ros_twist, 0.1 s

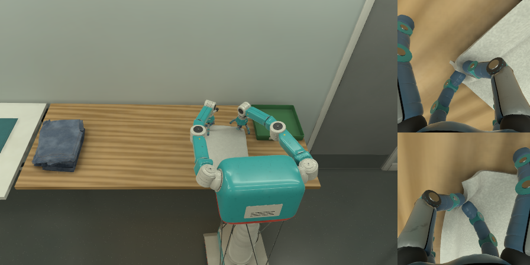R 635 -46 30, 15 -2 -99, -74 66 -12, 0, tips 0 -7 120, 75 0 122, 0 6 118, -76 0 122. L 668 180 33, 14 -1 -99, -7 -100 0, 0, tips 0 8 120, 75 0 122, 0 -6 119, -75 0 122. Base. Camera -970 489 1643, 70 -11 -71, -11 -99 4

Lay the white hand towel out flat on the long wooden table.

right_twist: {linear: {x: -0.001, y: 0.001, z: -0.005}, angular: {x: -0.03, y: 0.05, z: 0.00}}
right_gripper: {position: 0.000}
right_thumb: {thumb_x: 0.000, thumb_y: 0.000, thumb_z: 0.000}
right_index: {index_x: 0.000, index_y: 0.000, index_z: 0.000}
right_middle: {middle_x: 0.000, middle_y: 0.000, middle_z: 0.000}
right_ring: {ring_x: 0.000, ring_y: 0.000, ring_z: 0.000}
left_twist: {linear: {x: -0.001, y: -0.004, z: -0.013}, angular: {x: 0.00, y: 0.00, z: 0.00}}
left_gripper: {position: 0.000}
left_thumb: {thumb_x: 0.000, thumb_y: 0.000, thumb_z: 0.000}
left_index: {index_x: 0.000, index_y: 0.000, index_z: 0.000}
left_middle: {middle_x: 0.000, middle_y: 0.000, middle_z: 0.000}
left_ring: {ring_x: 0.000, ring_y: 0.000, ring_z: 0.000}
cmd_vel: {linear: {x: 0.000, y: 0.000}, angular: {z: 0.00}}
